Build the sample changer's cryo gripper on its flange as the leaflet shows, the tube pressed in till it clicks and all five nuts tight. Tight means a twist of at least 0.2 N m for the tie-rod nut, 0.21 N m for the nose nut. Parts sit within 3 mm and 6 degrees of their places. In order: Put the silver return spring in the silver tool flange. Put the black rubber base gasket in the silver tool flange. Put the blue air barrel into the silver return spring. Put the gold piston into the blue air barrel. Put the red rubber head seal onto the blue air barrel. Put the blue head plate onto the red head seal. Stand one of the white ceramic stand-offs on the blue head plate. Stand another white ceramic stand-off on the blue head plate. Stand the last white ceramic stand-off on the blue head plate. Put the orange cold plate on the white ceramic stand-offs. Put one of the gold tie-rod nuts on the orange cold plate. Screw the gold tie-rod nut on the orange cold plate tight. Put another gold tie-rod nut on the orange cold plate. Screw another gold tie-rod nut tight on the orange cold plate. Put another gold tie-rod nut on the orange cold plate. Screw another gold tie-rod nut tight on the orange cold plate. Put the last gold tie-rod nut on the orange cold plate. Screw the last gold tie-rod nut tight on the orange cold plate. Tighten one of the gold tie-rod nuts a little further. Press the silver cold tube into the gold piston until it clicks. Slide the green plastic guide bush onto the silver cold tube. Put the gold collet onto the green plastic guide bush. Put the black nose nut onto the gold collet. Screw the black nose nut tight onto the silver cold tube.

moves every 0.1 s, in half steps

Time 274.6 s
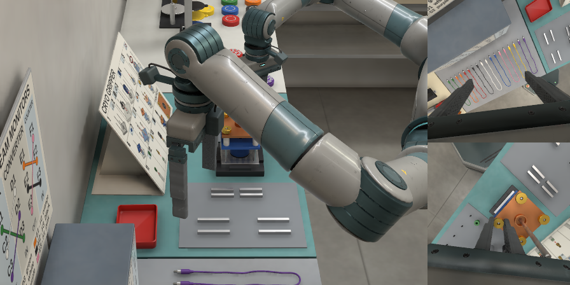C535 R529767661500600499412500453023e582699728 L493696491500600500534500594128e558667453

R502500502500638500500e499486496
R503500503502638500500
R503500503500638500500
R503500503500638498500e499482494
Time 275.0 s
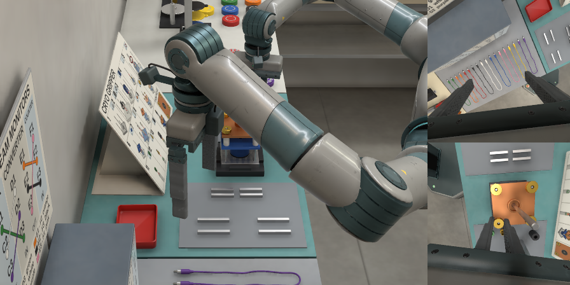C535 R529767661500600499404500529023e583697728 L493696491500600500534500594128e558667453

R503500503500638498500
R503500503500638498500
R505500503500638500500
R505500503502638500500e499482494
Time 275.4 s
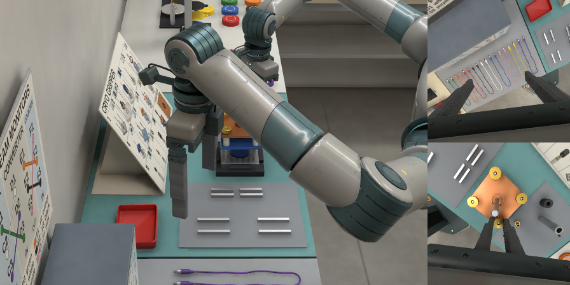C535 R529767661499600499453500588023e583694728 L493696491500600500534500594128e558667453

R505500503502638500500
R504500501500638498500
R504500501500638498500e496480491
R504500501500638498500
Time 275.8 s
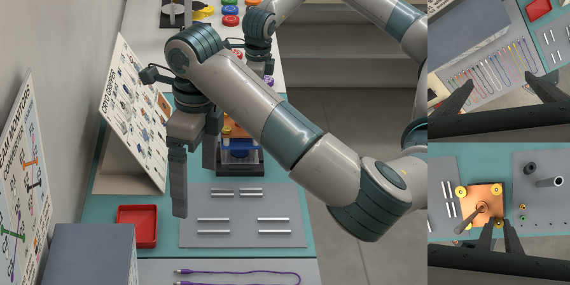C535 R529767661500600500519500598023e583691727 L493696491500600500534500594128e558668453

R504500501502638498500
R504500501502638498500
R504500501502638498500e498476490
R504500501500638500500
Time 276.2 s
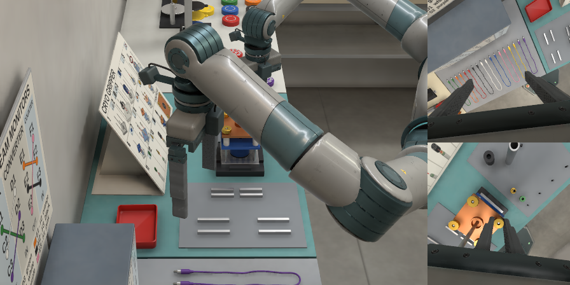C535 R529767661500600500588500548023e584687726 L493696491500600500534500594128e558668453

R504500501500638498500
R504500501500638498500
R504500501500616498500
R504500501500574498500
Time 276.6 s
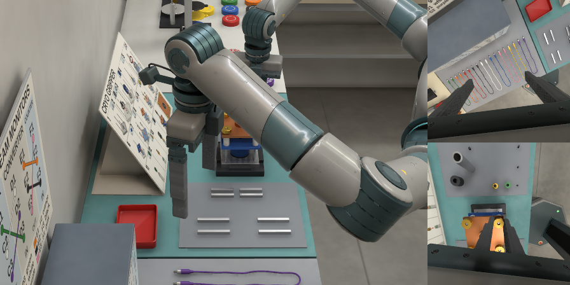C535 R529767661500600500597500478023e584683725 L493696491500600500534500594128e558668453

hold
hold
hold
hold
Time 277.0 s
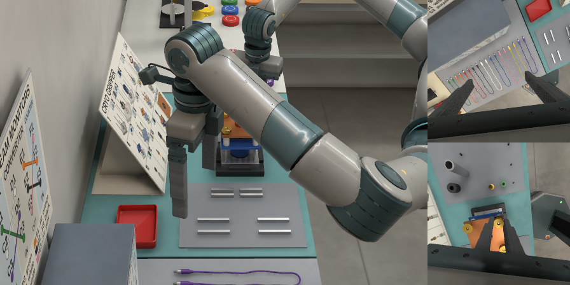C535 R529767661500600500595500469023e584683725 L493696491500600500534500594128e558668453

R502500502500472500510
R502500502500440500509e496506499
R502498500500404500500
R502498500500382500500
